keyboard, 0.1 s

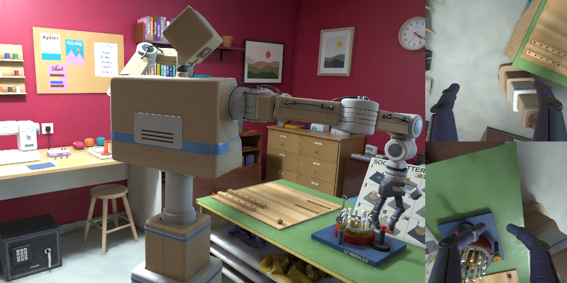R 538 435 1003, -6 100 3, -93 -4 -37, 36, tips 0 -27 146, 0 26 147. L -134 217 1732, 0 100 0, 87 0 -49, 126, tips 0 75 146, 0 -74 147. Base. Camera 1380, 0 19 98, 100 -2 0

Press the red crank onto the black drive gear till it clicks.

esc
